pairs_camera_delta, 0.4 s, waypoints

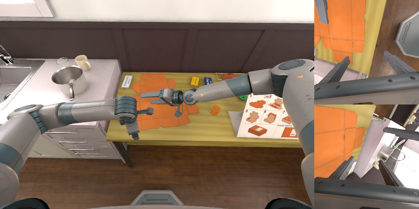R -52 -32 789, -83 2 56, -53 -35 -78, 85. L -121 113 714, -6 39 92, 30 88 -36, 118. Base. Head 0 52. Camera 1586, 0 -61 -79

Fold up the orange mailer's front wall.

R: position x=+5 y=-3 z=+62 rotation rx=-17.2 ry=+19.8 rz=+9.9 grip=-6 | L: position x=+39 y=+27 z=+15 rotation rx=+5.6 ry=+1.3 rz=+4.5 grip=-5 | base forward=+0 left=+0 turn_left=+0.0
